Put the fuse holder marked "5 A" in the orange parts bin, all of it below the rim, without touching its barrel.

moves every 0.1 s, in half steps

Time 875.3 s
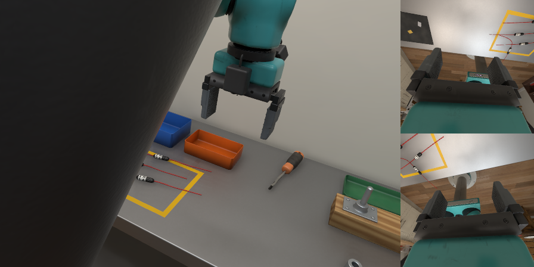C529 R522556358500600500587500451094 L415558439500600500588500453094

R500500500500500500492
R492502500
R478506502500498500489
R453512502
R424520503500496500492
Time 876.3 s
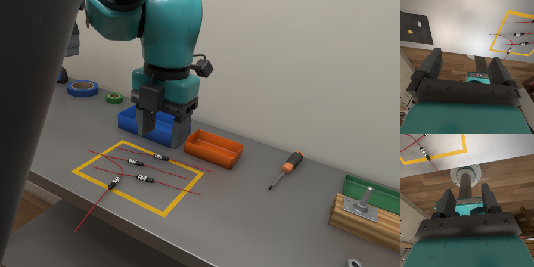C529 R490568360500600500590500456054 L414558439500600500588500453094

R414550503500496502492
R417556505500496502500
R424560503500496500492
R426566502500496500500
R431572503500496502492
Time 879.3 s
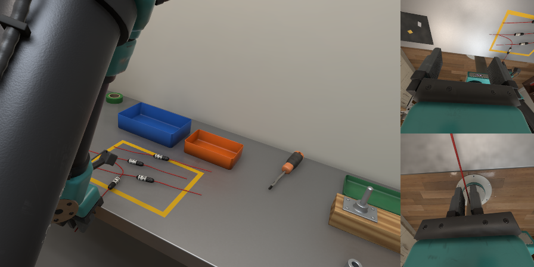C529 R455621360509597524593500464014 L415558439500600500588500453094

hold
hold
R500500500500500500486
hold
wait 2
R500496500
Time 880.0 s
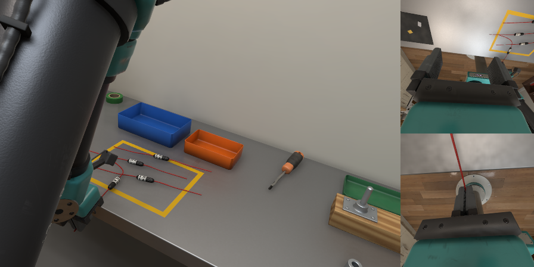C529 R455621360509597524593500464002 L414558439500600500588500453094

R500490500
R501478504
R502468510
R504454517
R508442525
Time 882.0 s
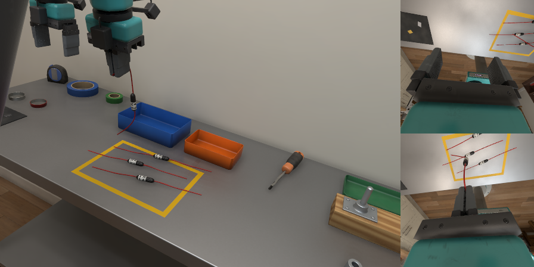C529 R467552400506599515590501456002 L414558439500600500588500453094

R567462536496504501500
R576474540494504501500
R586488544494506501500
R593494548496506501500
R595500550496504501500
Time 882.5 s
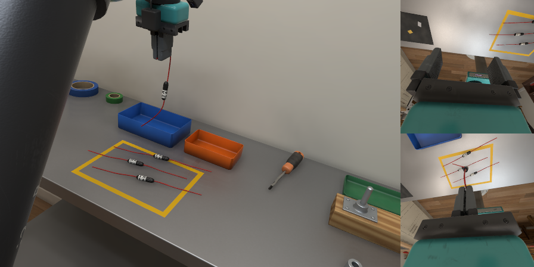C529 R488546411504599510588501452002 L414558439500600500588500453094

R595500548496504501500
R595504548496504501500
R590506545497506503500
R578508540497506503500
R567508535496504501500
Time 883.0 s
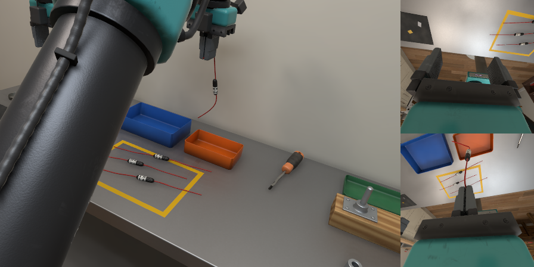C529 R512547423502600506586502448002 L415558439500600500588500453094

R553508528496504501500
R543508522
R526504514498502500500
R517502508
hold
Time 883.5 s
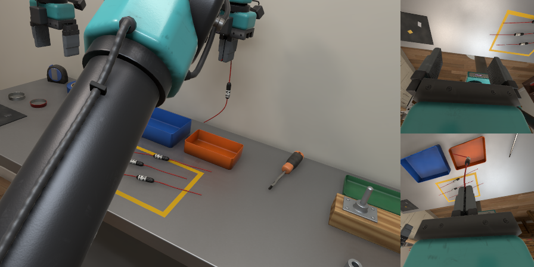C529 R522548428501600503584501446002 L414558439500600500588500453094

hold
R500500500
hold
hold
hold
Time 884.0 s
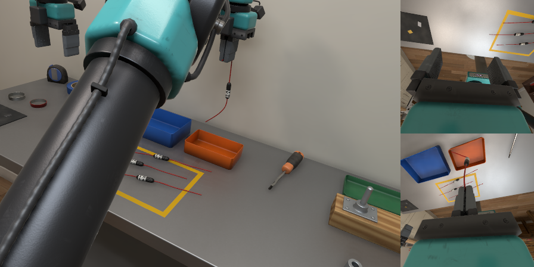C529 R522548428501600503584501446002 L414558439500600500588500453094

hold
hold
hold
R499508496
R500520494
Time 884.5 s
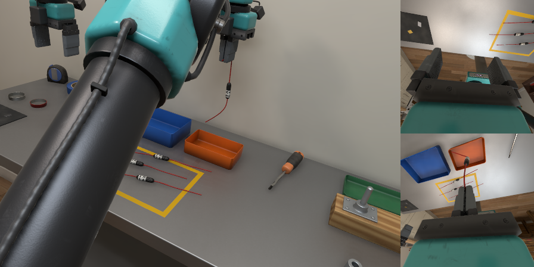C529 R522548428501600504584501446002 L414558439500600500588500453094

R503532487
R502544483500502500500
R504550483500506500500
R503554487500512500500
R504548493500522502500
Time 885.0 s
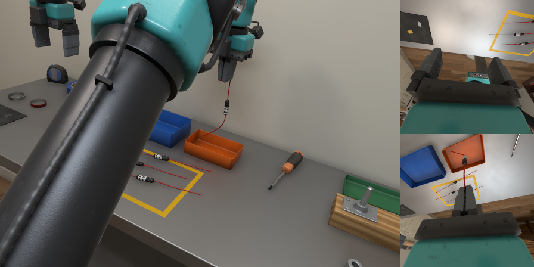C529 R523560424501600503582501443002 L415558439500600500588500453094

R506544499500530502500
R507538504500534502500
R504530507500536502500
R502522510500536502500
R502514510500534500500
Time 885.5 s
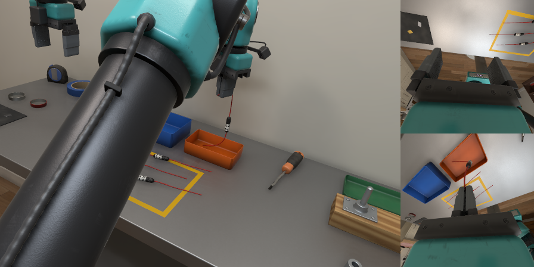C529 R524570425501600503560502420002 L414558439500600500588500453094

R501506506500522500500
hold
hold
hold
hold
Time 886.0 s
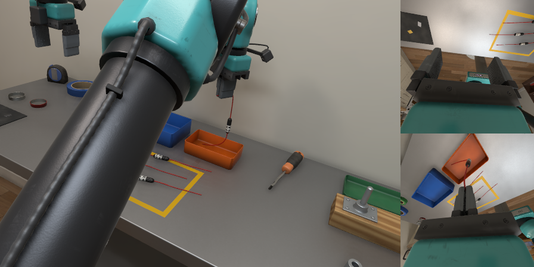C529 R524571426501600503552502415002 L415558439500600500588500453094

hold
hold
hold
R508508506500516500500
R516516513500532500500
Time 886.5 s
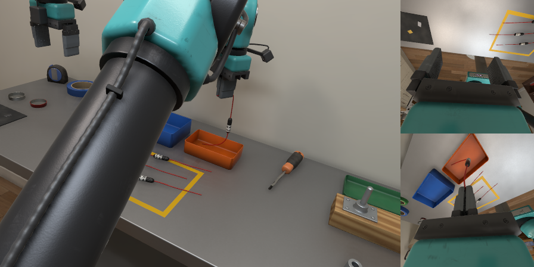C529 R525571426501600503548502412002 L414558439500600500588500453094

R524528514500538502500
R525534510502538501500
R525544508502538501500
R522550505500538500500
R513554501498538500500
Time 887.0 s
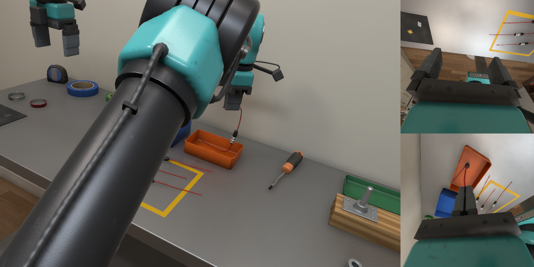C529 R531582429501600503514503401002 L415558439500600500588500453094

R498548499500538502500
R484546496500538502500
R472546495499538502500
R465546499498540500500
R464548503498538500500
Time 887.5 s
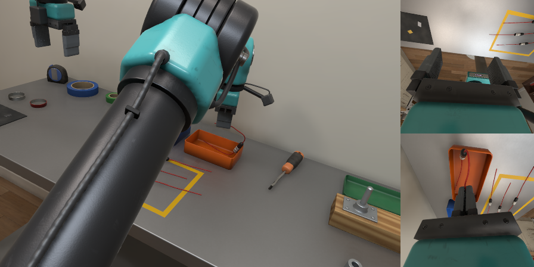C529 R528593428501600502481502402002 L414558439500600500588500453094

R464550511499536502500
R463552516499536502500
R470552518498534500500
R476550519500532500500
R484548517500532500500
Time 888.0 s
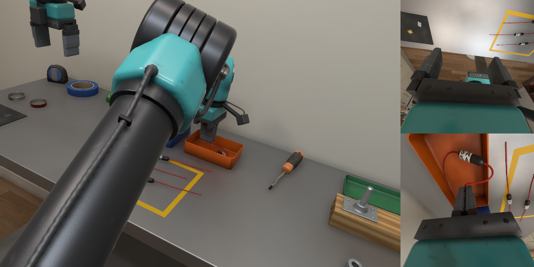C529 R518608433500600500447500415002 L415558439500600500588500453094

R487540516500532500500
R493530514500532500500
R495520514500532500500
R498510509500532500500
R499504504500530500500
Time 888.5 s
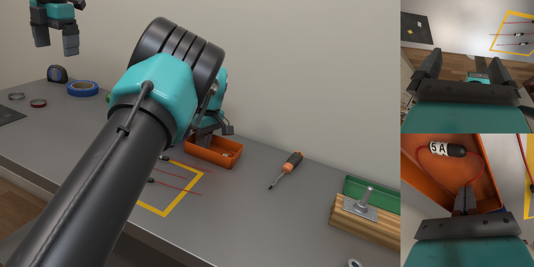C529 R516616436500600500424500435002 L414558439500600500588500453094

R500502502502520500500
hold
R500498500500500500500
hold
hold
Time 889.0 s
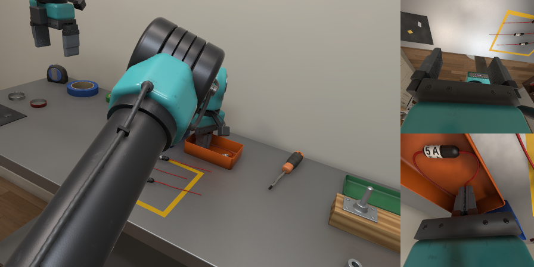C529 R516616436500600500419500442002 L414558439500600500588500453094

R500502498500500500516
R501500496
R500498492
R500492492
R501476496
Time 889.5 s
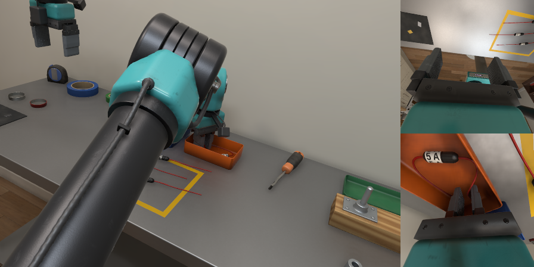C529 R516615435500600500419500442018 L415558439500600500588500453094

R502454500
R500430500
R498414500500500500517
R498406500
R500414500500500500530
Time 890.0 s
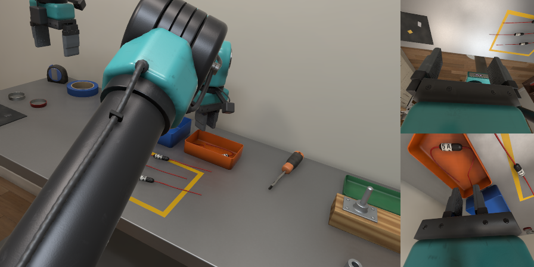C529 R516596435500600500419500442029 L414558439500600500588500453094

R502434500
R500456500
R498480500
hold
hold
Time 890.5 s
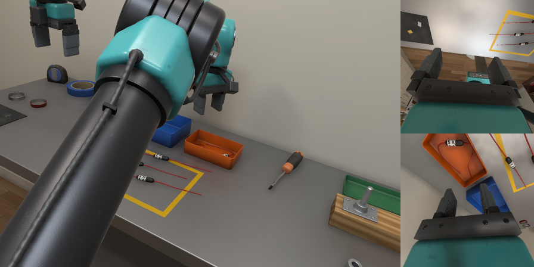C529 R516586435500600500419500442050 L414558439500600500588500453094

hold
hold
hold
hold
hold
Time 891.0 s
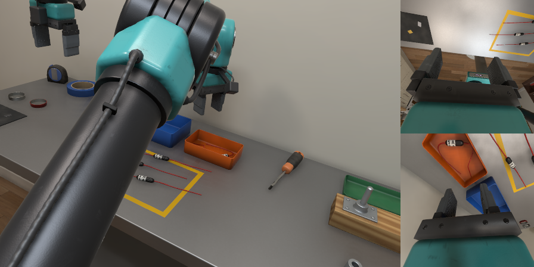C529 R516586435500600500419500442050 L414558439500600500588500453094

hold
hold
hold
hold
hold
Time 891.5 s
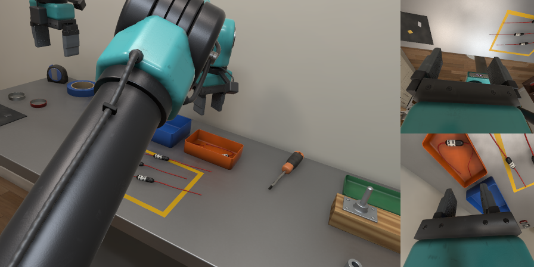C529 R516586435500600500419500442050 L414558439500600500588500453094

done
